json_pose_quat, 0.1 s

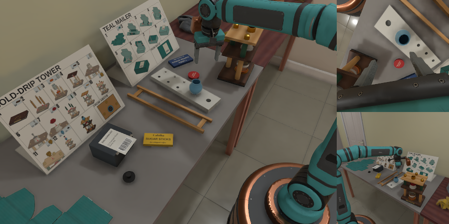R 637 -97 189, 0 -1 -100, 64 77 0, 78. Camera 210 736 821, 42 -55 -72, -80 -60 0
{"arm": {"position": [0.637, -0.097, 0.189], "rotation": [0.002, 0.340, 0.941, -0.002], "gripper": 0.078}}

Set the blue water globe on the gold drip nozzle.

{"arm": {"position": [0.648, -0.061, 0.138], "rotation": [0.003, 0.340, 0.940, 0.001]}}
